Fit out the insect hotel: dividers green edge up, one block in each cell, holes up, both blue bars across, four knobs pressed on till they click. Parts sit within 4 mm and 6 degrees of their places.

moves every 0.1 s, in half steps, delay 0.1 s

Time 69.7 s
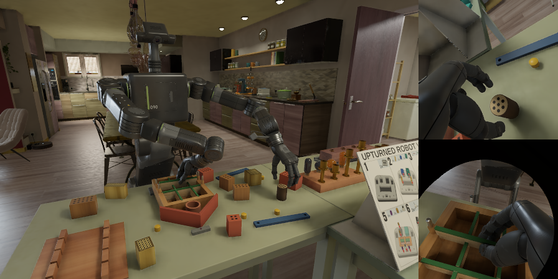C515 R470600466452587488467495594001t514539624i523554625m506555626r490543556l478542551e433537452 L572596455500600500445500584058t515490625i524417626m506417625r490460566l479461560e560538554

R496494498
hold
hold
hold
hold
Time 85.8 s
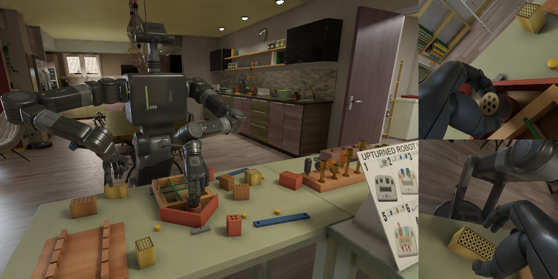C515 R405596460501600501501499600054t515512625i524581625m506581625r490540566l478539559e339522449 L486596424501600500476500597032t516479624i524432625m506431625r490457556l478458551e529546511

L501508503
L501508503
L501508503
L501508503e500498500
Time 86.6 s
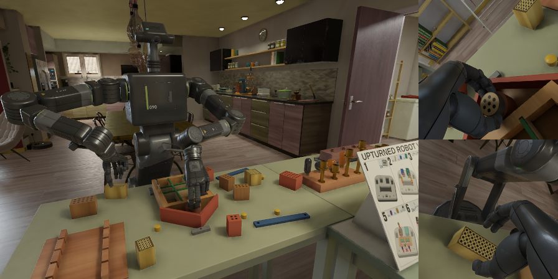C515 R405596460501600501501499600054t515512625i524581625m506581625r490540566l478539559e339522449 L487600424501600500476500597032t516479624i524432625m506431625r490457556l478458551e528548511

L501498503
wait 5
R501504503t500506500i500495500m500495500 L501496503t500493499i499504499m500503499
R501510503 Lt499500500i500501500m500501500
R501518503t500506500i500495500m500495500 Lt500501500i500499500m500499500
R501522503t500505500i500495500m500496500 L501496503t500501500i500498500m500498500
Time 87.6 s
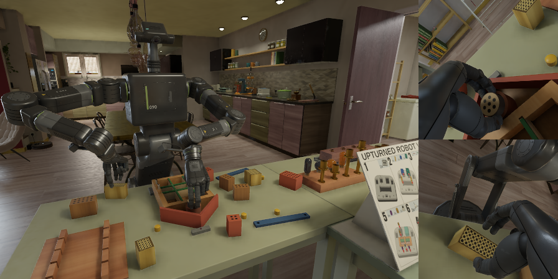C515 R405598460501600500501500600045t515517625i523577625m506577625r490540566l478539559e339522449 L487600424501600500476500597034t515480625i524431625m506431625r490457556l478458551e528548511

R503522504t500504500i500495500m500496500 Lt501501500i500497500m500497500
R503516504t500504500i500495500m500496500 Lt500502500i500497500m500497500
Rt500505500i500495500m500496500 Lt500506500i500493500m500493500r500501504l501502502
Rt500505500i500495500m500496500 Lt500504500l501502503
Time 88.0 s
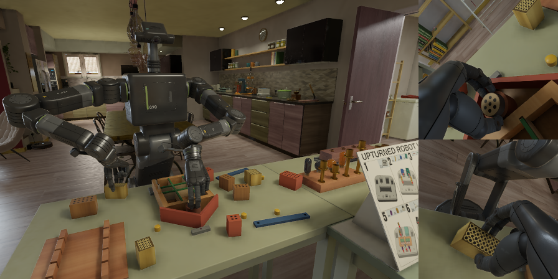C515 R406602461501600501501499600034t515522625i523571625m506572625r490540566l478539559e341524448 L487599424501600500476500597040t516482625i524428626m506427625r490457556l478458551e528548511

Rt500502500i501500500m500496500 Lt500502500r500503504l500502505
Rt500500499i500501500m500496501 Lr500501505l500501504
Rt501506499i500497500m500499500 Lr500501505
Rt501512498i499494499m500498499r500501498l500500498 Lr500500504l501500502
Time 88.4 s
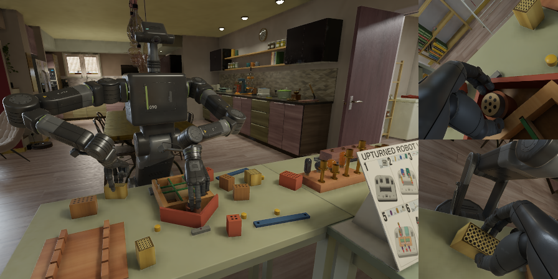C515 R406602461501600501501499600032t515522625i524570626m506569626r490540566l478539559e341524448 L487599424501600500476500597048t516485625i524422625m506422625r490460562l478461557e528548511

Rt501516496i499492498m500496497r500500497l501500497
Rt501514497m500494498r500500497 Lr500500502l500500502
Rt501514497i499492498m500493498r500500497l501501498 Lr500500501
Rr500500497l501500498
Rr500500497l500500498 L501496503t500502500i500497500m500497500
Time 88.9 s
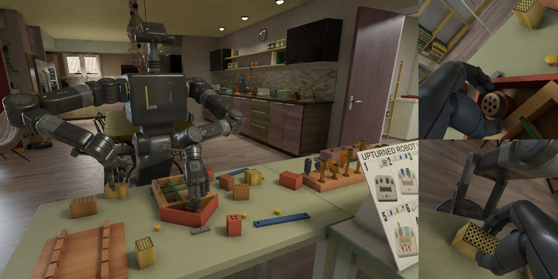C515 R406602461501600501501499600029t514525624i524569625m506569625r490540562l479540556e341524448 L487599424501600500476500597048t515485625i524422625m506422625r490460566l478461559e528548511

R501490503 L501488503i500496500
R504480502500498500500t502514497r500500497l500500498 L503476504m500497500
R518454500500490500500 L508462506
R537430498500478500500r500501498l500501498 L516454513
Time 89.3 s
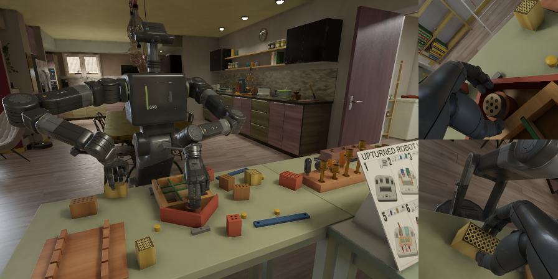C515 R406601460501600501500499600029t514525624i524569625m506569625r490540559l479540554e340524448 L487597424501600500476500597053t515487625i524419625m506419625r490460566l478461559e529547511

R565412495500458500500 L538462526499502502500
R591410492500440500500 L562478540
R611418489499428502500r499501499l500501499e650478437 L585492554502504501500e567490563
R618434488499422502500e667476450 L595496561502506501500e570486574
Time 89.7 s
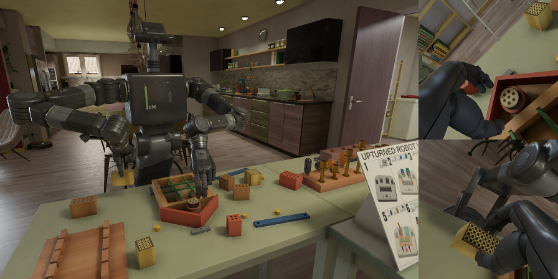C515 R418585459501600501473499596029t515525624i524569625m506569625r491541557l479541552e354521440 L494591428501600500477500597053t515487625i524419625m506419625r490460566l478461559e536544516

R618460488500420500500e673474468 L599498566500506500500e570486584
R616482491500420500500t501514497r500501499e671454490 L596498566500504500500e561488587
R615494491498422499500e673432509 L595498566500504500500e554484588
R615500489498422499500e664436529 L596498564500504500500e549480590
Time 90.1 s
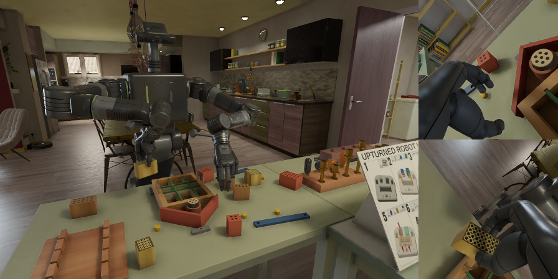C515 R442576456500600502425499566029t515525624i524569625m506569625r490542556l478542551e390515433 L514590441501600500480500598053t515487625i524419625m506419625r490460566l478461559e551542533

R614510488498422499500e647472541 L596498564500504500500e541478588
R615522489499420497500e636502550 L597498565500504500500e536474590
R615532489501420498500 L596496564500506500500
R612536487499422497500e601542558 L594498563
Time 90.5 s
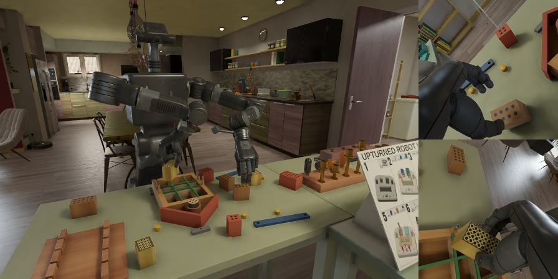C515 R467578453499600501401499516029t515525624i524569625m506569625r490542556l478542551e421507441 L535590454501600500483500599053t515487625i524419625m506419625r490460566l478461559e560537552

R598538489499430497500e577556552 L596498562500504500500
R579536490499444497500e558558545 L595498561500504500500
R548524493499464497500e537540530 L592496562500506500500
R521514497499480497500e515526514 L590498561
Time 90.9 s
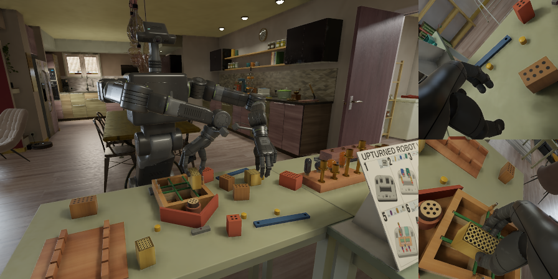C515 R488585451499600501405499467029t515525624i524569625m506569625r490542556l478542551e439516452 L555590467501600500487500599053t515487625i524419625m506419625r490460566l478461559e563531568

R505506498 L582496555500504500500
L565496544
L540498527500502500500
L521498515
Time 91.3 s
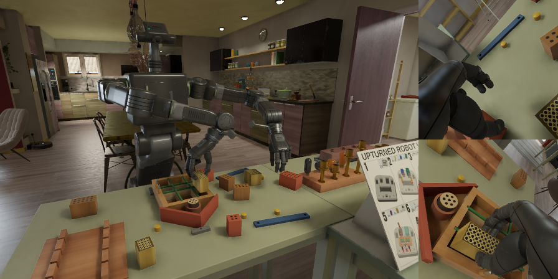C515 R491588450499600501409500459029t515525624i524569625m506569625r490542556l478542551e441520453 L572590479500600500490500599053t515487625i524419625m506419625r490460566l478461559e564527579

hold
hold
hold
L497496501
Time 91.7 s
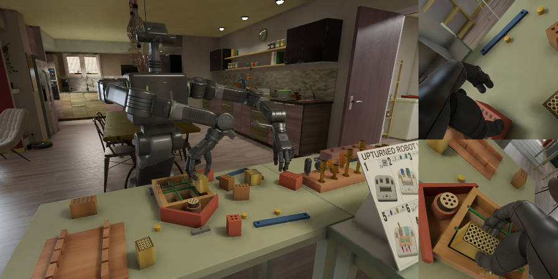C515 R491588450500600500409500459029t515525624i524569625m506569625r490542556l478542551e440520453 L575590481500600500490500599053t515487625i524419625m506419625r490460566l478461559e564526580

hold
R495498502
L497498501
R496498500
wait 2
R497498501499500502500
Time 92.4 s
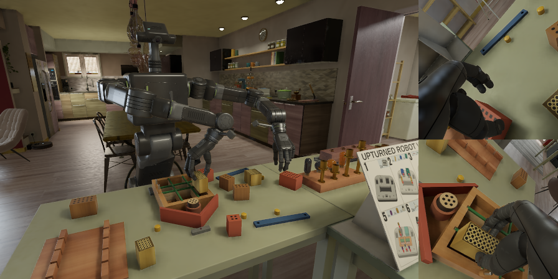C515 R491588450500600501409500459029t515525624i524569625m506569625r490542556l478542551e440520453 L575590481500600500490500599053t515487625i524419625m506419625r490460566l478461559e564526580

R498502499500502504500e511514510
R500506500e508520511
R500510500500502500500e505522507
R498508499e500516504
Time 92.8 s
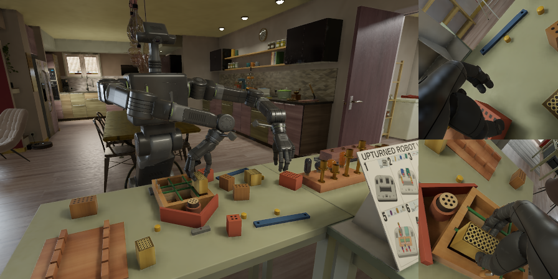C515 R491589450497600501408498460029t515525624i524569625m506569625r490542556l478542551e441522454 L575591481500600500490500599053t515487625i524419625m506419625r490460566l478461559e564527580

R496510500
R497508501
R497510501
R497510501
